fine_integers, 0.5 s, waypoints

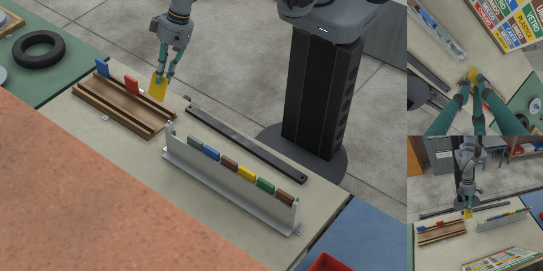R 646 -156 1056, 33 -8 -94, 94 2 33, 19. Base. Camera 1607 839 2254, -52 -45 -73, -64 77 -2
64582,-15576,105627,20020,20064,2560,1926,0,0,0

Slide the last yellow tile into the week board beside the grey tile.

68445,-5980,102908,21608,21633,1145,1267,1,-71,-2
